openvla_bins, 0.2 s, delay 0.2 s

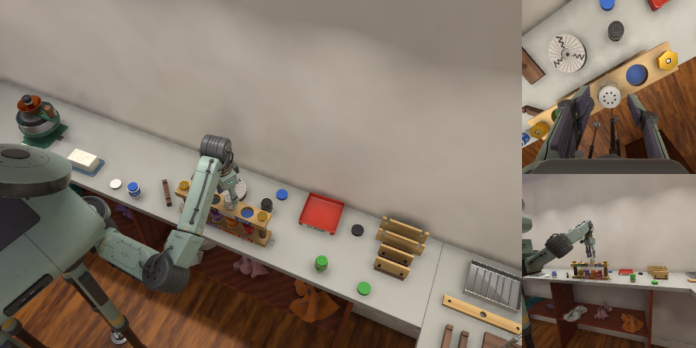R -103 65 1459, 9 56 83, 57 65 -50, 56. Base. Camera 1405, -1 -60 -80

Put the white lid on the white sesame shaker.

97 121 136 126 126 127 119 128 128 128
